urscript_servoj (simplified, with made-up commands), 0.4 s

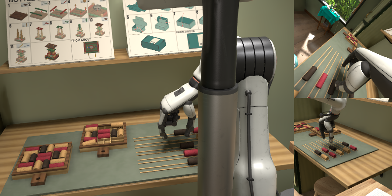R joints 17 10 102 14 88 -139, 555 -6 83, 9 0 -100, 15 99 1, 41, tips 22 23 177, 22 109 178, 9 62 106, -14 57 94, -30 56 85. Torso joints 425. Base. Camera -401 340 629, 90 -23 -36, -27 -96 -6
servoj([0.2897, 0.1683, 1.7778, 0.2398, 1.5429, -2.4245])
rq_move(179)
set_thumb([0.022, 0.023, 0.177])
set_index([0.022, 0.109, 0.178])
set_middle([0.009, 0.062, 0.106])
set_ring([-0.014, 0.057, 0.094])
set_little([-0.030, 0.056, 0.085])
set_torso([0.425])
set_base([0.000, 0.000, 0.0000])

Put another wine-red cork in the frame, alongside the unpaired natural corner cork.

servoj([0.3809, 0.1339, 1.8471, 0.1457, 1.6474, -2.5114])
set_thumb([0.021, 0.023, 0.177])
set_index([0.021, 0.110, 0.178])
set_ring([-0.014, 0.058, 0.093])
set_little([-0.030, 0.056, 0.084])
set_base([0.000, 0.000, 0.0002])
